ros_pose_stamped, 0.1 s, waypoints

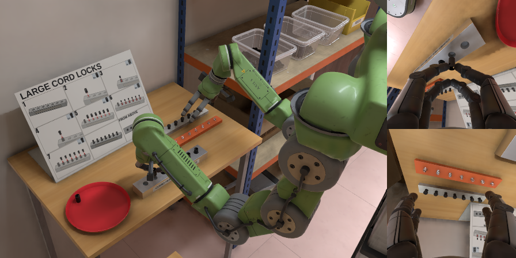R 591 -187 105, 39 2 -92, -6 100 0, 126, tips 18 -74 147, 18 74 147, -18 74 147, -18 -74 147. L 547 116 78, 25 -38 -89, 83 56 0, 8, tips 18 12 146, 18 -12 146, -18 -7 146, -18 4 146. Base. Camera -24 780 943, 42 -64 -64, -81 -58 4
right_pose: {position: {x: 0.5914, y: -0.1867, z: 0.1054}, orientation: {x: -0.028, y: 0.980, z: 0.005, w: 0.198}}
right_gripper: {position: 0.1261}
right_thumb: {thumb_x: 0.0184, thumb_y: -0.0738, thumb_z: 0.1467}
right_index: {index_x: 0.0184, index_y: 0.0736, index_z: 0.1467}
right_middle: {middle_x: -0.0184, middle_y: 0.0736, middle_z: 0.1467}
right_ring: {ring_x: -0.0184, ring_y: -0.0736, ring_z: 0.1467}
left_pose: {position: {x: 0.5470, y: 0.1161, z: 0.0784}, orientation: {x: 0.457, y: 0.858, z: -0.111, w: 0.206}}
left_gripper: {position: 0.0084}
left_thumb: {thumb_x: 0.0184, thumb_y: 0.0122, thumb_z: 0.1458}
left_index: {index_x: 0.0184, index_y: -0.0121, index_z: 0.1458}
left_middle: {middle_x: -0.0184, middle_y: -0.0067, middle_z: 0.1459}
left_ring: {ring_x: -0.0184, ring_y: 0.0040, ring_z: 0.1462}
base: {forward: 0.0000, left: 0.0000, turn_left: 0.000}

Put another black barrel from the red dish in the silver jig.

right_pose: {position: {x: 0.5914, y: -0.1870, z: 0.1053}, orientation: {x: -0.028, y: 0.981, z: 0.004, w: 0.192}}
left_pose: {position: {x: 0.5458, y: 0.1157, z: 0.0568}, orientation: {x: 0.456, y: 0.860, z: -0.109, w: 0.203}}
left_gripper: {position: 0.0000}
left_thumb: {thumb_x: 0.0183, thumb_y: 0.0021, thumb_z: 0.1414}
left_index: {index_x: 0.0184, index_y: 0.0027, index_z: 0.1391}
left_middle: {middle_x: -0.0184, middle_y: 0.0091, middle_z: 0.1382}
left_ring: {ring_x: -0.0184, ring_y: -0.0127, ring_z: 0.1375}
base: {forward: -0.0006, left: -0.0002, turn_left: 0.000}
